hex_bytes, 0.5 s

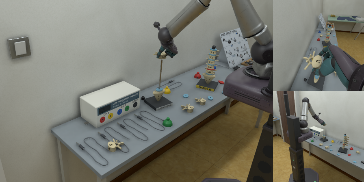R 167 495 1407, -34 82 47, 81 0 59, 31, tips 15 14 125, 15 76 125, 6 45 63, -10 43 56, -22 42 51. Base. Camera 817, 2 46 89, 100 -4 0

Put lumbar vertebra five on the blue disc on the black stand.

7B8804875800800800D5C800800800800800800800800800800800800800800800800800800
